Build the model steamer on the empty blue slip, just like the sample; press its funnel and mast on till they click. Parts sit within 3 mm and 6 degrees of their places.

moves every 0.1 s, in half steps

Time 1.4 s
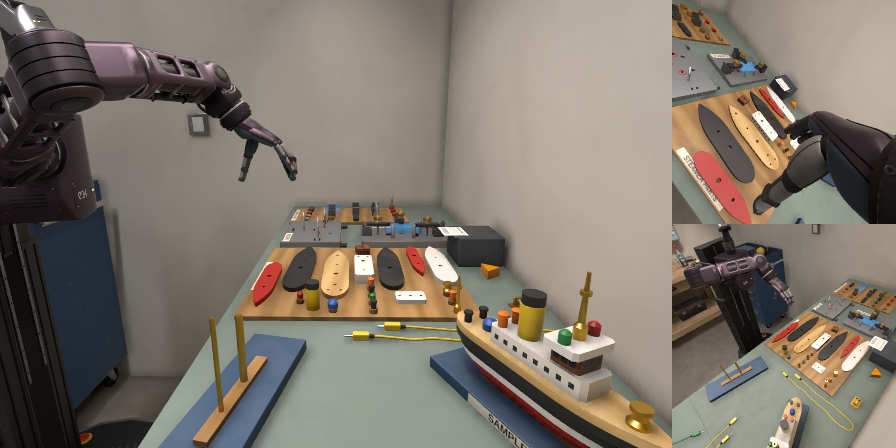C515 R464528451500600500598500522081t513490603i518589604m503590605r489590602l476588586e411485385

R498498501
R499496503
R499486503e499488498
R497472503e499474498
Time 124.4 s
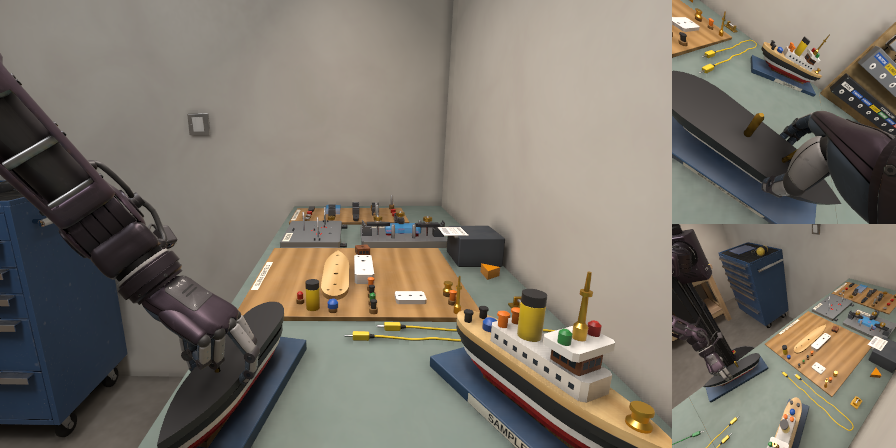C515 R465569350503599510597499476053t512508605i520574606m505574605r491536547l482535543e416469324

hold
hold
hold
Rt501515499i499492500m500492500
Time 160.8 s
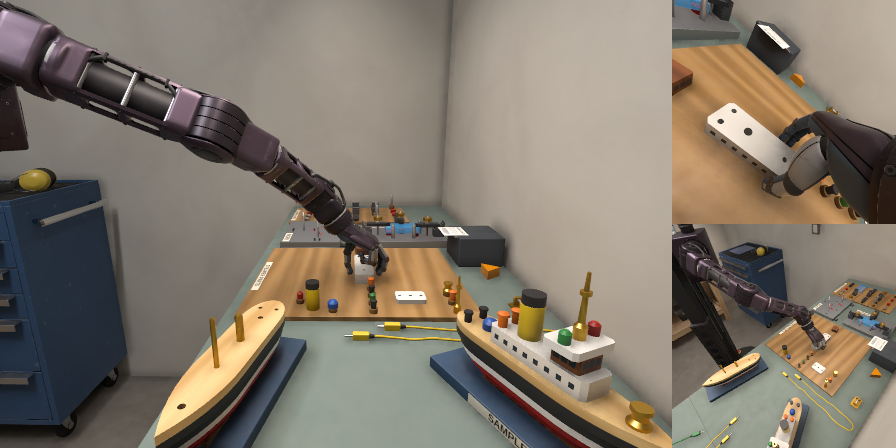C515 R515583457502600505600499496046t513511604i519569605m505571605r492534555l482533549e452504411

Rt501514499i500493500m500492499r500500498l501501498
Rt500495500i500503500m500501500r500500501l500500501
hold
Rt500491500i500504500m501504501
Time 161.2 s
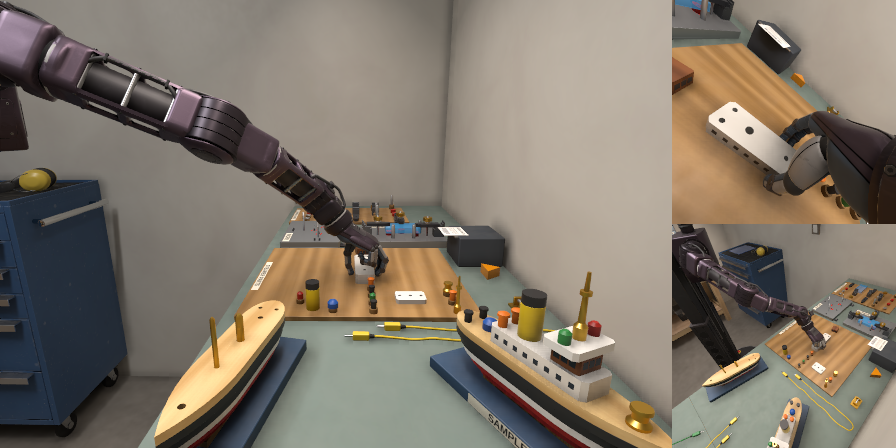C515 R515583457502600505600498496048t513510604i520570605m505570605r492534555l482533550e451505411

Rt500496500
Rt500506500i500495500m500495500
Rt500506500i500495500m500495500
Rt500506500i500495500m500495500
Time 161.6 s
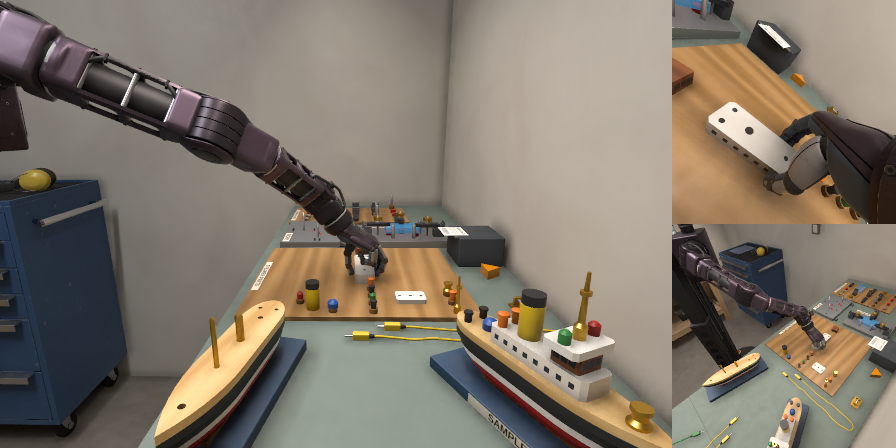C515 R515583457502600505600498496042t513512604i520567605m505567605r492534556l482533550e451505411

Rt500504500i500495500m500495500
Rt500504500i500495500m500495500
Rt500501500i500499500m500499500
Rt500510499i500496500m500496499r500500499l500500499
Rt501520496i499492499m500492498r500500497l500500498
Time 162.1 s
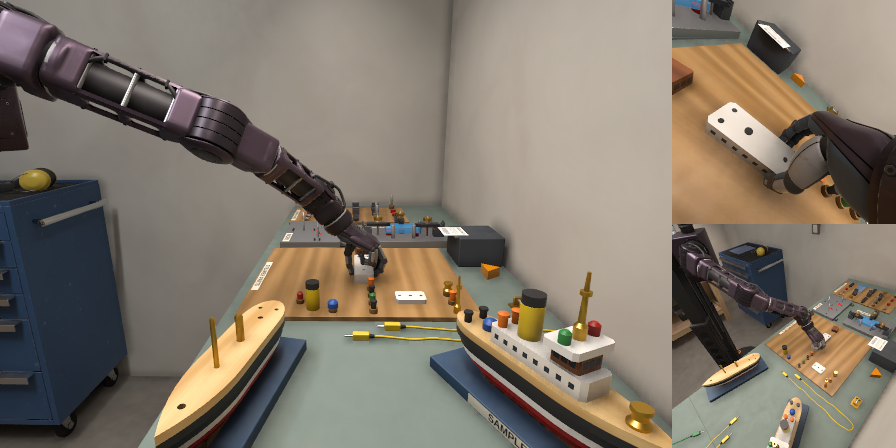C515 R515583457502600505600498496039t513513604i520565606m505565606r492534555l482533550e451504411

Rt502526493i499488497m499488496l501500498
Rl501500498
R496490499t502526493i499486497m499486496r500500498l501501498
R496474499m500486496r500500498
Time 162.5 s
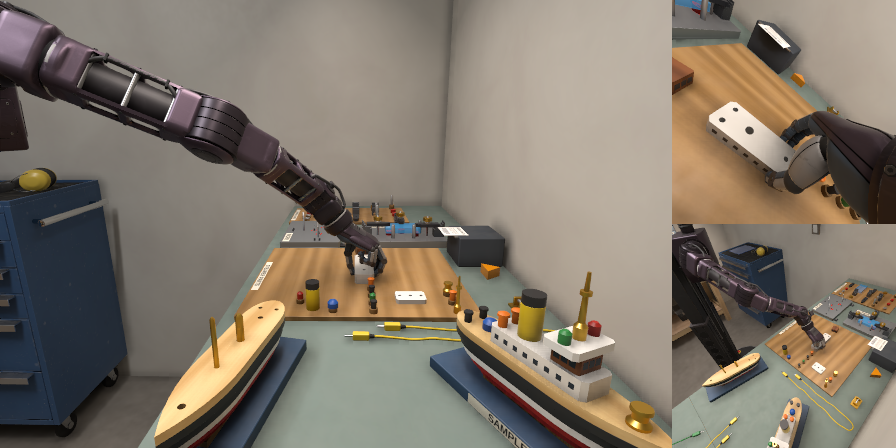C515 R515582457502600505600498496036t513515604i520564605m505564605r492534552l483533547e452504411

R497462497r500500498l500500498
R495458490r500500498l500500498
R488460476
R480464454500502500500r500500498l500500498e517466434
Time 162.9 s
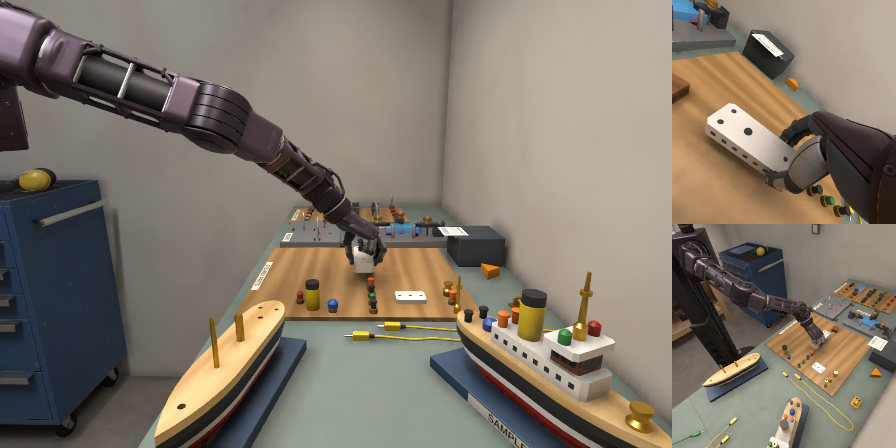C515 R514575455502600505600498496036t513515604i520564605m505564605r492534550l482534545e455499404

R472466431502504501500e515462415
R466462411502506501500e508458396
R462458397502506501500r500501499l500501499e499456385
R458458394502506501500
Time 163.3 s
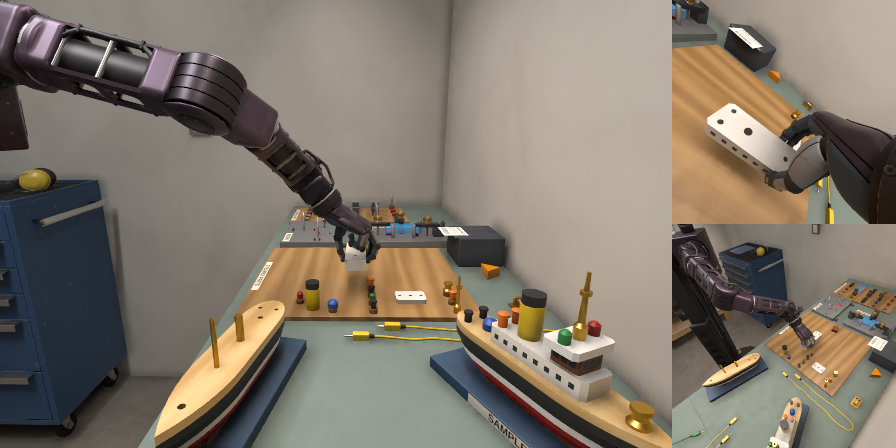C515 R508568439502600506600498492036t513515604i520564605m505564605r492534549l482534544e456491384

R458458394502506501500
R458456394502508501500
R458456394502508501500r500501499l500501500
R460458394500506500500
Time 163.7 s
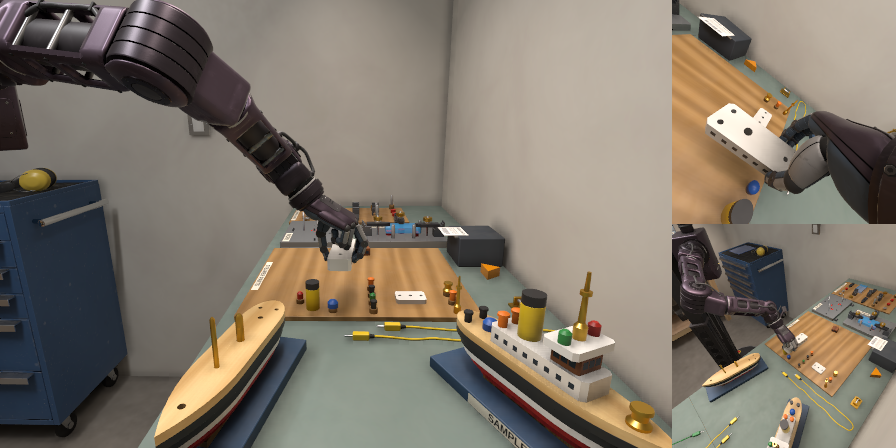C515 R500559418503600508599498488036t513515604i520564605m505564605r492535548l482535543e451482363

R460458394500506500500
R460458394502506501500
R460458394502506501500e436452419
R460458394501506502500
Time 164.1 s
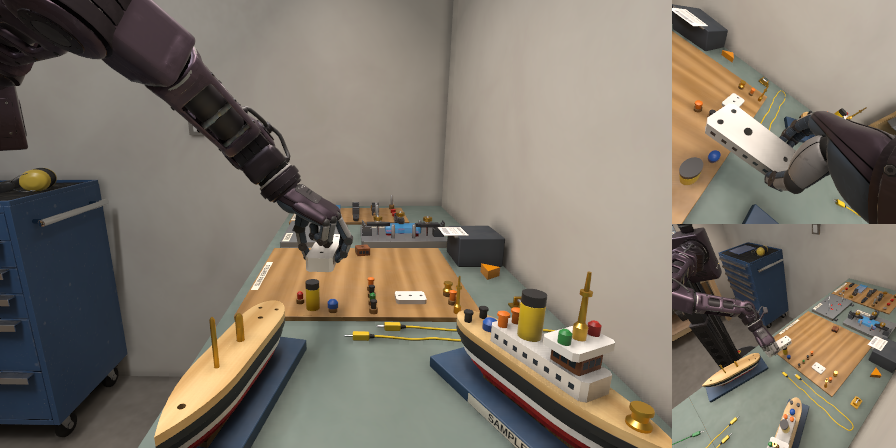C515 R493551396504600508599498484036t513515604i520564605m505564605r492535547l482535543e440472346

R460458396501508502500
R460458396500508500500
R461464399500506500500
R462470397502506501500
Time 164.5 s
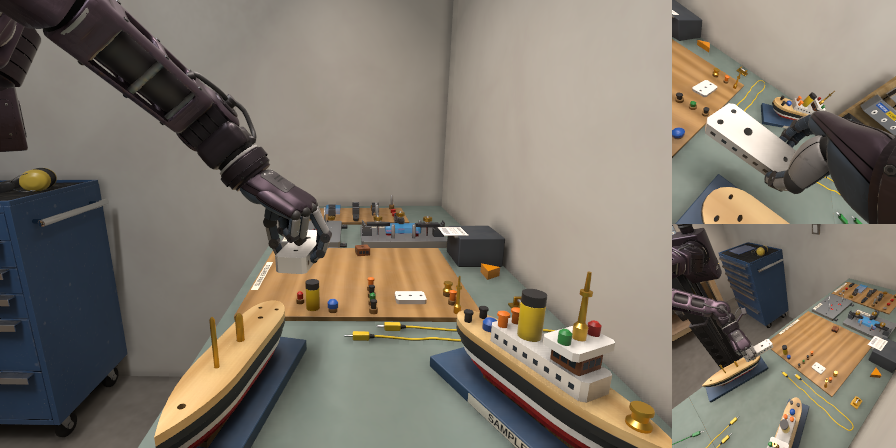C515 R485543375504600509598498479036t513515604i520564605m505564605r492535547l482535543e424461333

R463478399e423460465
R464486404500504500500e427470470
R468494418
R476500439500502500500
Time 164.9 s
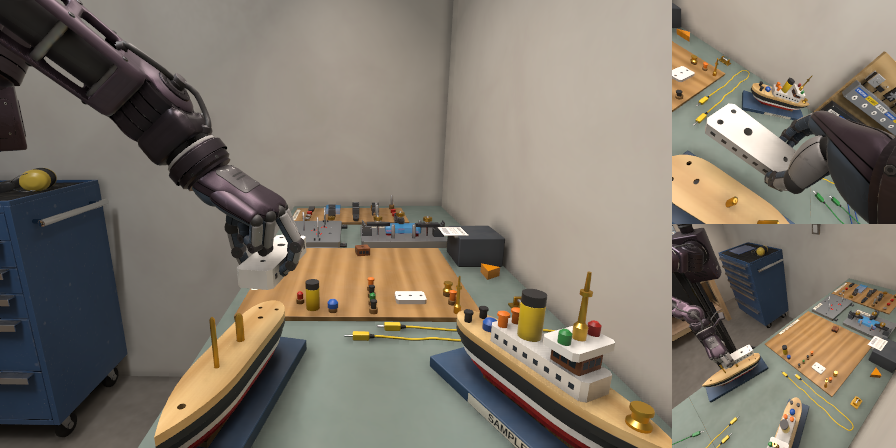C515 R478540356504599510597498476036t513515604i520564605m505564605r492535547l482535543e410454327

R486502463
R494502486
hold
hold
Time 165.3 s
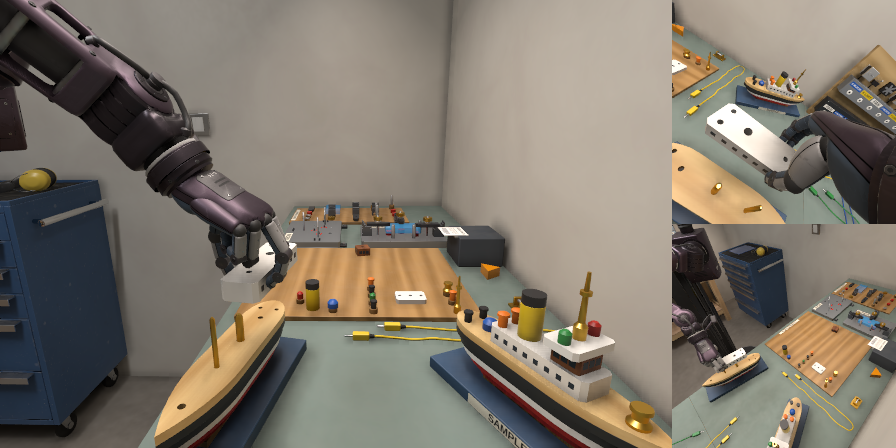C515 R476541350504599510597498476036t513515604i520564605m505564605r492535547l482535543e407453326

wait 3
R500500506
R502500507
hold
hold
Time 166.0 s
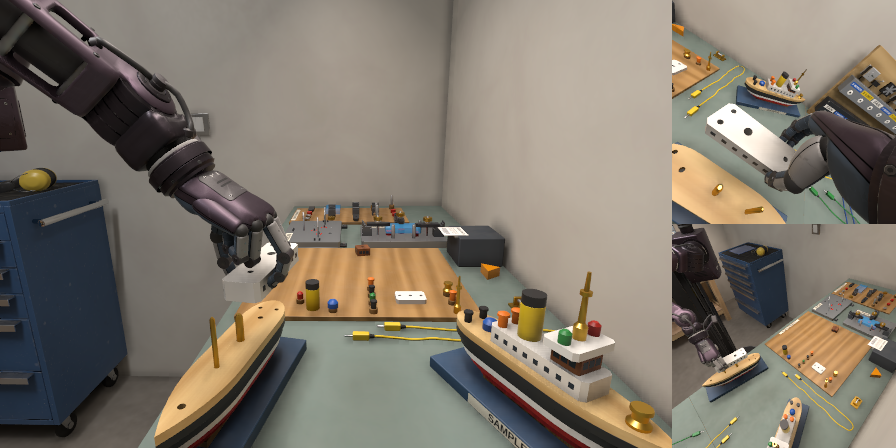C515 R476541351504599510597499476036t513515604i520564605m505564605r492535547l482535543e407454326

hold
B497502500
B487507500
B474514499
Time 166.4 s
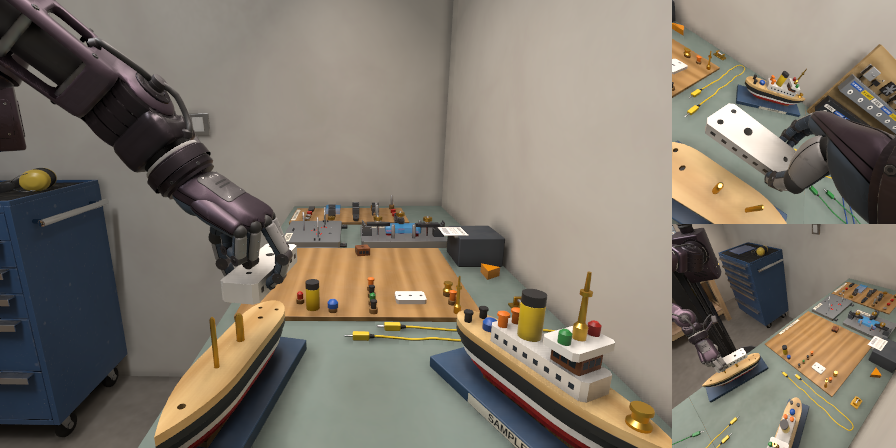C515 R475541351503599510597499476036t513515604i520564605m505564605r492535547l482535543e405454325

B466518499
B467518499
B478512499
hold
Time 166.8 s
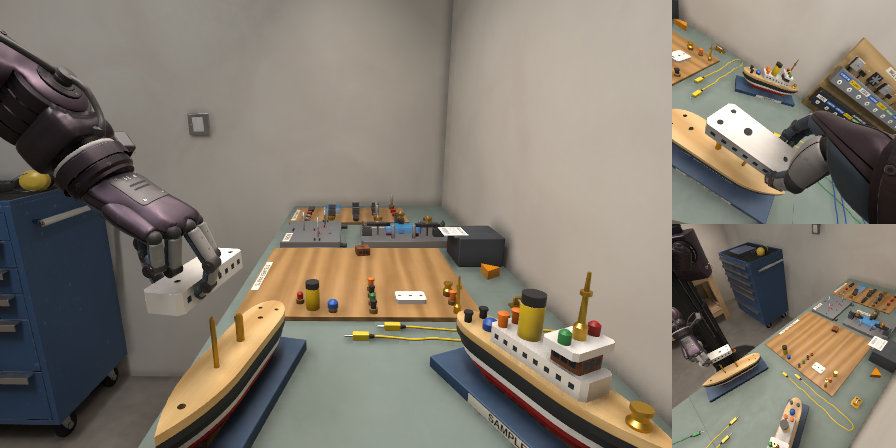C515 R458540342505599510597498475036t513515604i520564605m505564605r492535547l482535543e391454319

hold
hold
hold
hold
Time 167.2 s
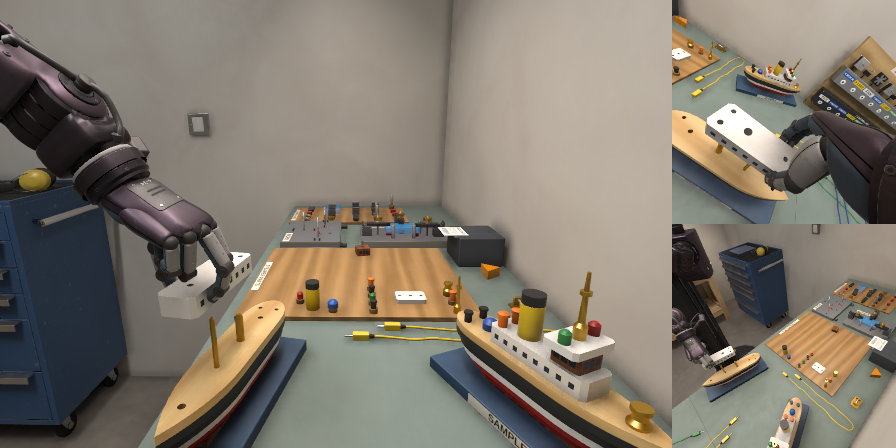C515 R462541344503599510597499476036t513515604i520564605m505564605r492535547l482535543e392454319

hold
Rt503526492r499501499
hold
hold
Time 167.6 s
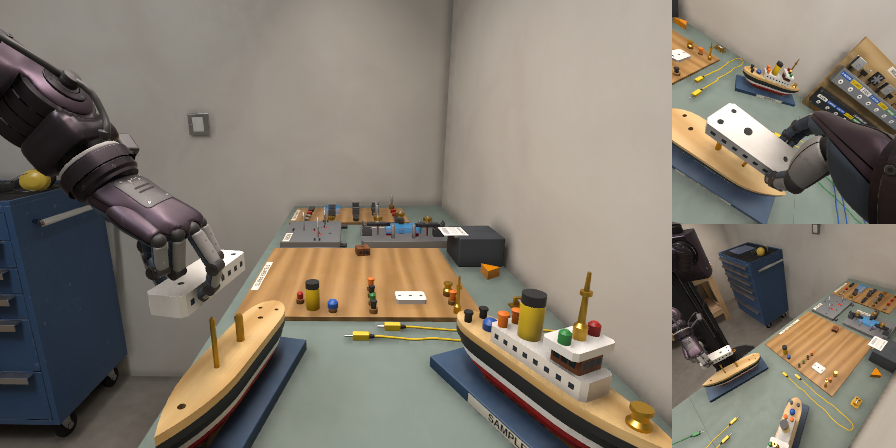C515 R461541343504599510597499475036t513515604i520564605m505564605r491536547l482535543e392454319

hold
hold
R513502504
R532506505
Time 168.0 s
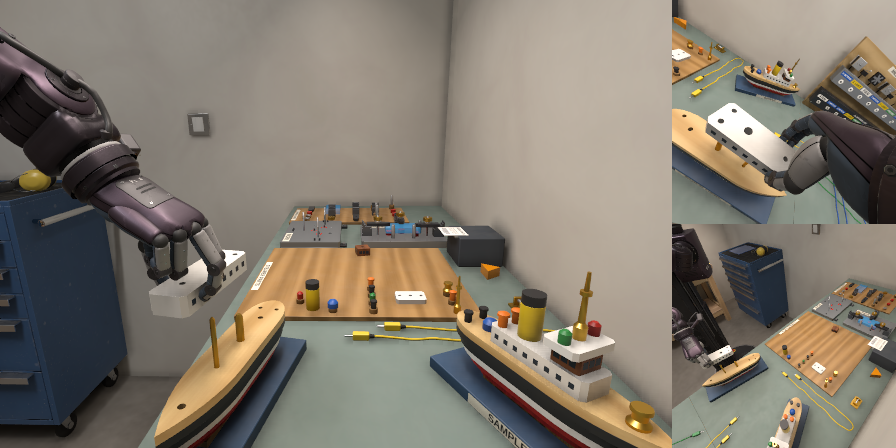C515 R461541343504599510597498475036t513515604i520564605m505564605r491536547l482535543e392454319

R540508507
R533506508
R519504506
hold
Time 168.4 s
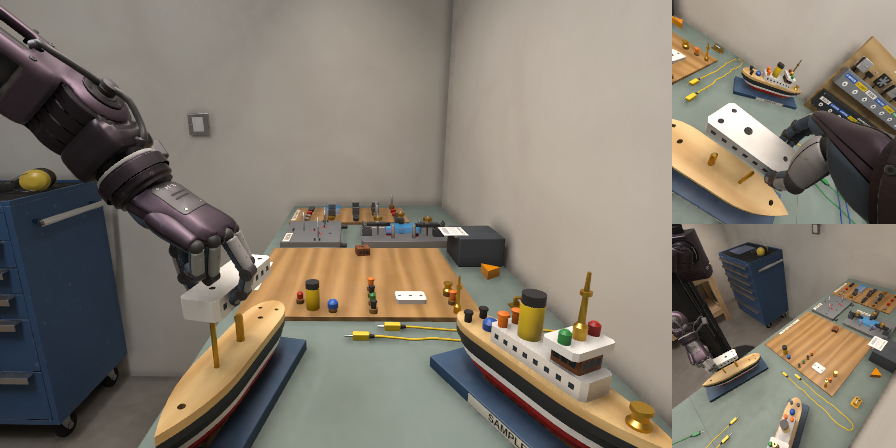C515 R468543344504599510597499476036t513515604i520564605m505564605r491536547l482535543e398455321

hold
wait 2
R499498502
hold
hold
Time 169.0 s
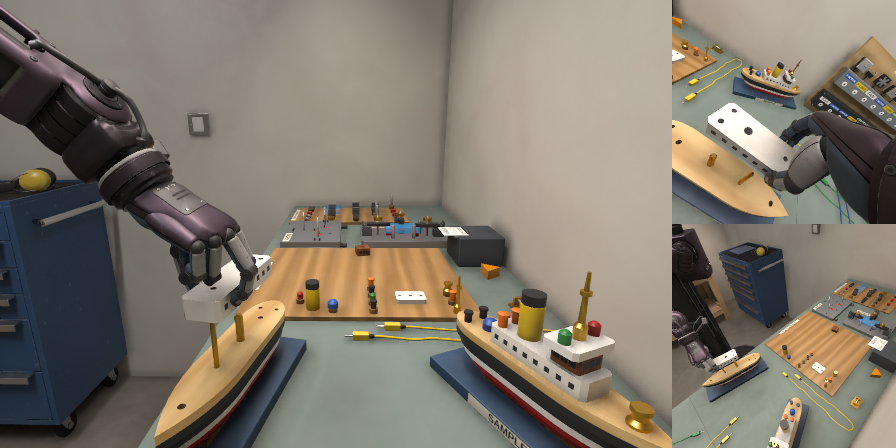C515 R468542344504599510597499475036t513515604i520564605m505564605r491536547l482535543e398455321

hold
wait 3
R492504514
R486510525498500501500
R483514530
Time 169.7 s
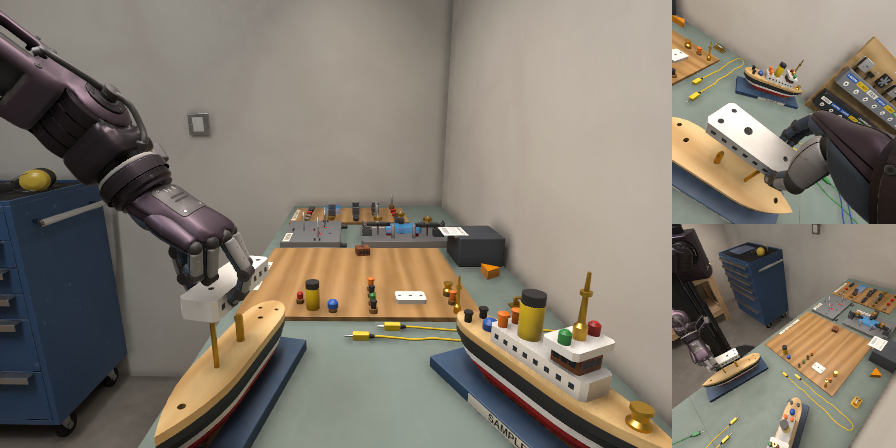C515 R467544347504600509597499476036t513515604i520564605m505564605r491536547l482535543e398456321

R483516528498498501500
R490516520
R494516513
R498512506
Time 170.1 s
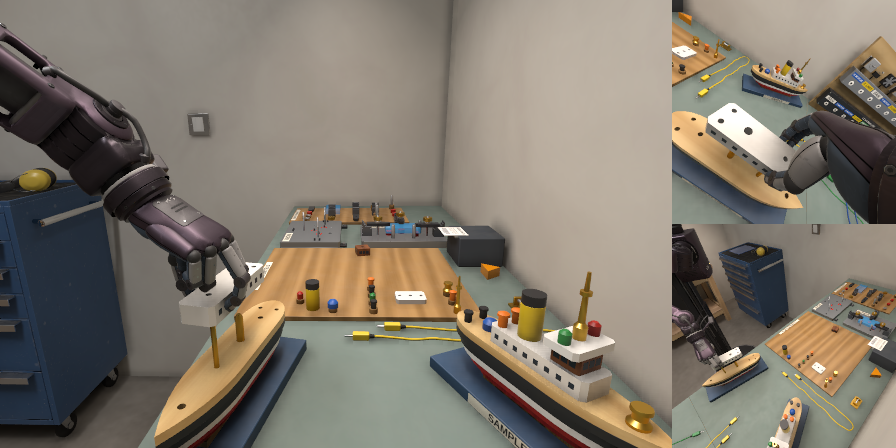C515 R465547350503600508597499476036t513515604i520564605m505564605r491536547l482535543e399459321

R501508504
R499506504
R497504503
R496502501
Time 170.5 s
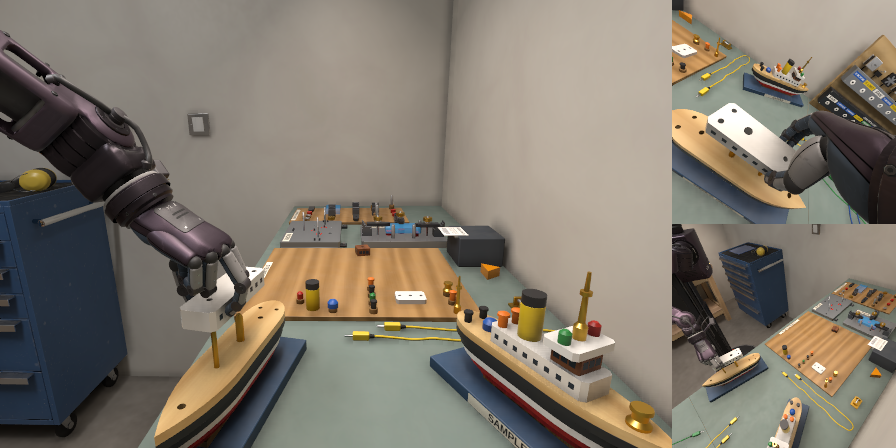C515 R465549350503600508597499476036t513515604i520564605m505564605r491536547l482535543e400461321

R496500499
R500502500
R502502501
R501502504
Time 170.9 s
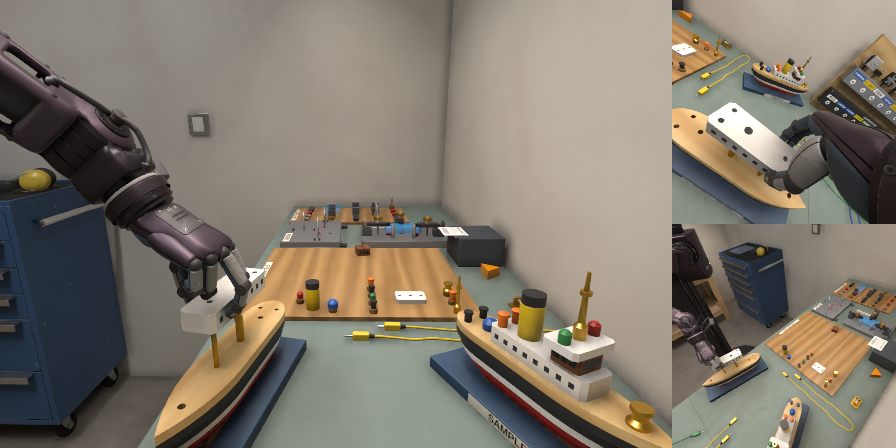C515 R465549350503600508597499476036t514515604i520564605m505564605r491536547l482535543e400461321

hold
R497500503t501526493m500487497
hold
hold
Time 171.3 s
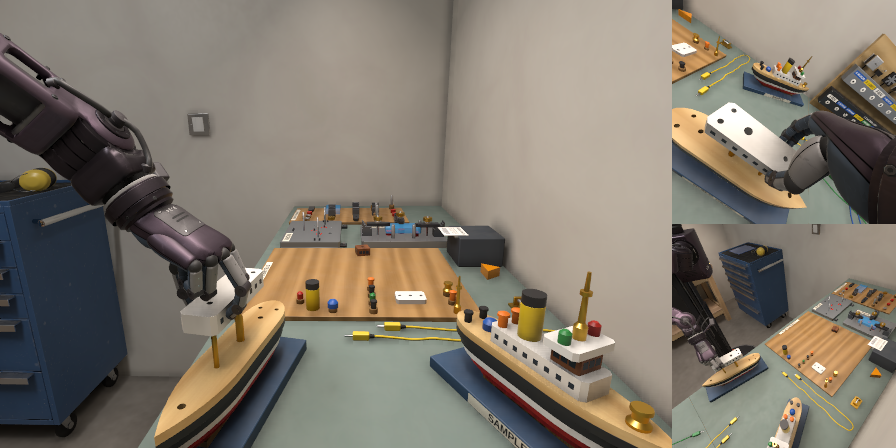C515 R465549350503600508597499476036t513515604i520564605m506564606r491536547l482535543e400461321

hold
hold
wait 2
R498498501
hold
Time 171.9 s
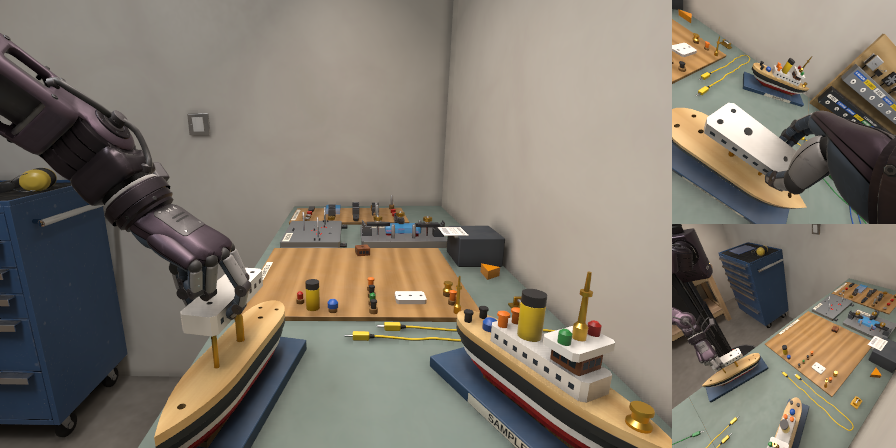C515 R465549350503600508597499476036t512515604i520564605m506565606r491536547l482535543e400461321

hold
R497502503496504501500
R499508504493506502500
R498520506491504502500
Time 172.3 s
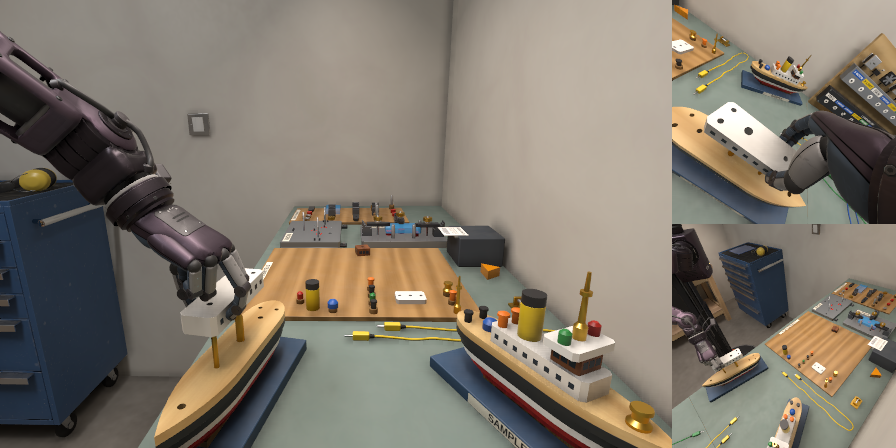C515 R465550350503600506597499474036t512516604i520564605m506565606r491536547l482535543e401461321

R499530504491502502500
R497534503
R498534501
R498534501502500501500t503526493i498486497
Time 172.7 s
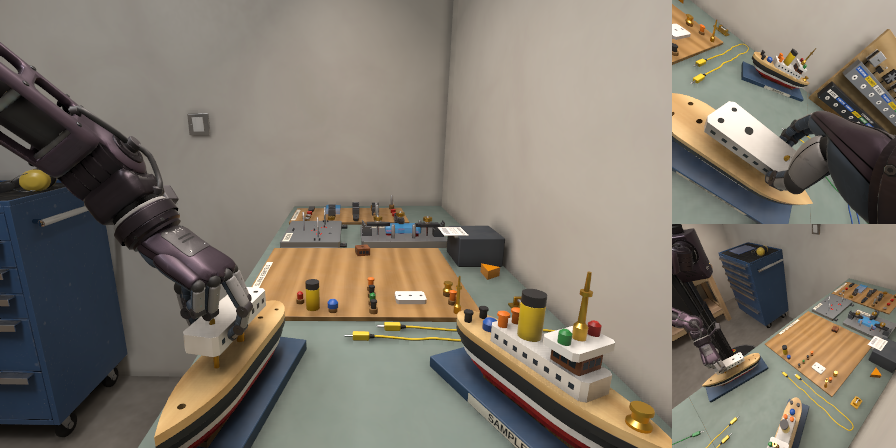C515 R465556350502600502596499473036t512516604i520564605m506565606r491536547l482535543e405465323

R498532501504500499500
R498530501504500499500
R498528501504500499500
R498518501
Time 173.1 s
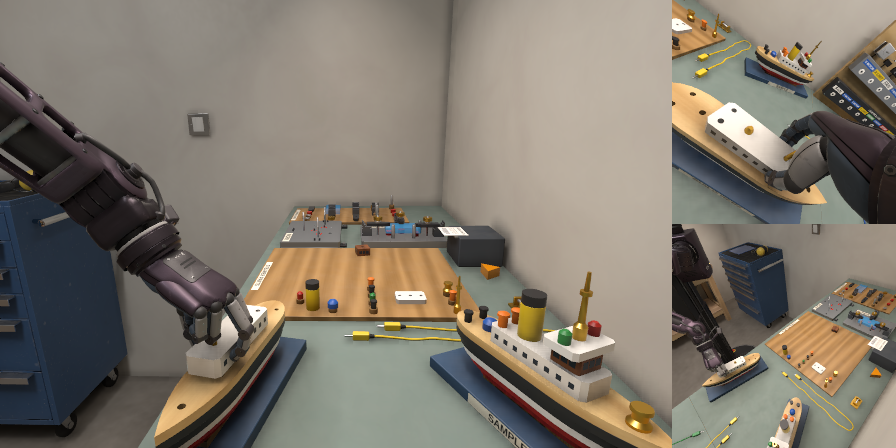C515 R465563350503600505596499474036t513516604i520564605m506565606r491536547l482535543e406469323

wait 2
Rt502520495i499489498m499489497
R497500503t501507499i500496500m500496499
Rt500499500i500501500m500501500
Rt500497500i500503500m500503500
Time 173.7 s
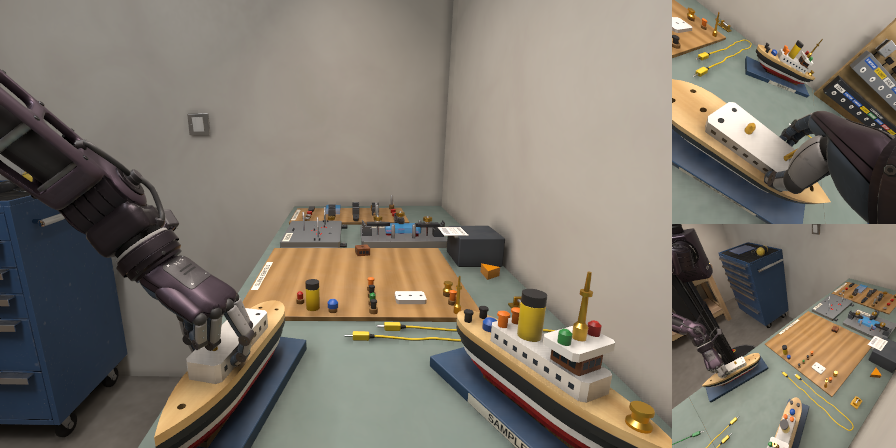C515 R465564350503600506596499473039t513514604i520566605m506567606r491536547l482535543e407470324

Rt500495500i500504500m500504500
Rt500491500i500508500m500507500r500499503l500499503
Rt500494500
Ri500501500m499502500r500498506l500499503
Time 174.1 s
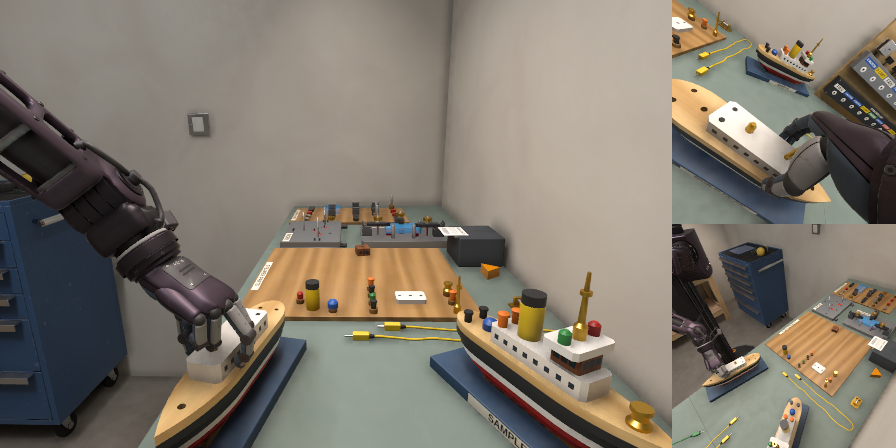C515 R464564350503600506596499473054t513507604i520574606m506573606r491535549l481534545e407470324

R499496502m499499500r500499503
R499486502l501498503
R499472502r500500502
R500460508t500501500
